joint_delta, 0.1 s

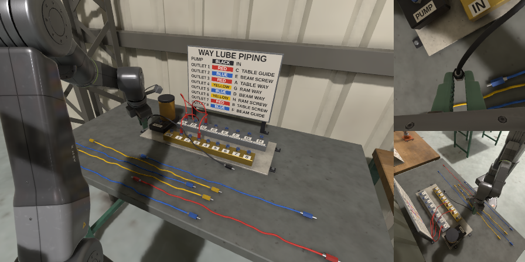R joints -33 30 84 1 48 53, 559 247 927, 26 18 -95, -32 -91 -26, 13. Torso joints 350. Base. Camera 27 -307 1356, 74 42 -53, 49 -87 0

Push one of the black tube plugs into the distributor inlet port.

R505493525432461470487 B500500500
